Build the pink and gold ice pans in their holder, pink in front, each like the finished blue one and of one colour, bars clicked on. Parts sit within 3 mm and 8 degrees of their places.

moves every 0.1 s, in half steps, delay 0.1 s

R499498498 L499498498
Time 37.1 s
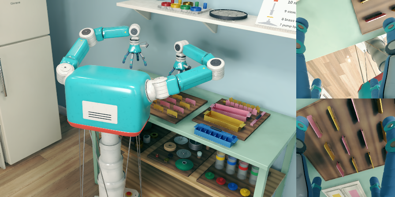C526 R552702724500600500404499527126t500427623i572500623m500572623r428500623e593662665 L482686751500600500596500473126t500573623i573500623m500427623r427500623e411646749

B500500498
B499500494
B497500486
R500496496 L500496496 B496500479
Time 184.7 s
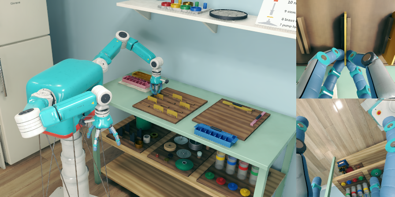C526 R455702554500600501535499594126t500427623i572500623m500572623r428500623e393662518 L518742760500600500511500401005t500509624i510500624m500490624r492500625e459661791

L500496500t500479486i472500478m500526479r527500477
L500488500t500478484i471500476m500528477r529500475
L500470500t500479485i472500477m500527478r528500476
L499454503i472500478m500527479r528500477
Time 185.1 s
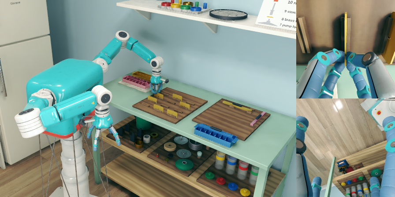C526 R455702554500600500535499594126t500427623i572500623m500572623r428500623e393662518 L518739760500600500511500401001t500506622i507500622m500492622r493500623e458660791

L494440510500494500500t500480486
L490436522500488500500
L482452541500478500500
L475474557501470502500e459470501
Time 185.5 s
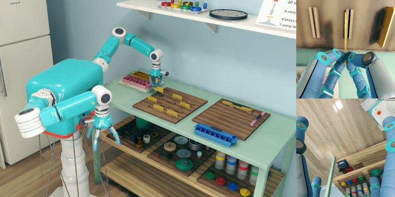C526 R455702554500600501535499594126t500427623i572500623m500572623r428500623e393662518 L516728765500600500520500402001t500506622i507500622m500492622r493500623e452653791

L472488563501466502500
L472494563500464500500
L472498566500464500500
L472498566500466500500
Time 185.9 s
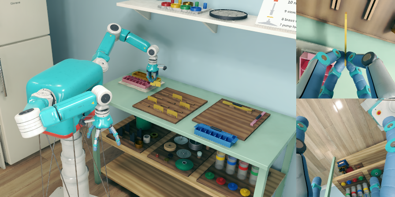C526 R455702554500600501535499594126t500427623i572500623m500572623r428500623e393662518 L510727779500600500545500411001t500506622i507500622m500492622r493500623e444647790

L472498563502466499500
L472498563502464499500
L472498563500464500500
L472496563500466500500
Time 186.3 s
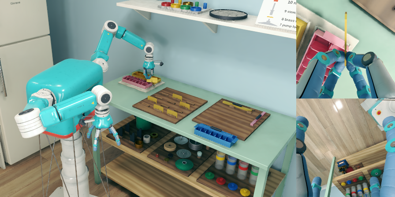C526 R455702554500600501535499594126t500427623i572500623m500572623r428500623e393662518 L504727793500600500567500426001t500506622i507500622m500492622r493500623e439643789

L472496563500466500500
L472498563501466502500
L472498563503466501500
L473498565502464499500
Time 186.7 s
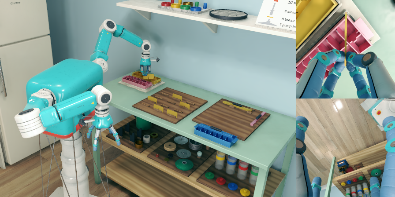C526 R455702554500600501535499594126t500427623i572500623m500572623r428500623e393662518 L499727805500600500582500443001t500506622i507500622m500492622r493500623e437641788

L472498563500464500500
L472498563500466500500
L472498563500466500500
L472498563500466500500
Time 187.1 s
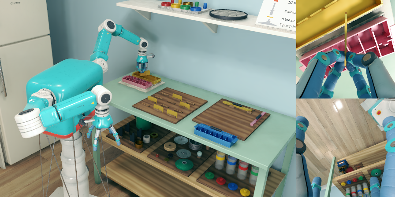C526 R455702554500600501535499594126t500427623i572500623m500572623r428500623e393662518 L492727820500600500596500471001t500506622i507500622m500492622r493500623e436641789

L472498563500466500500
L472498563502464499500
L474502562503466501500
L475506559501468502500i473501479r528501476
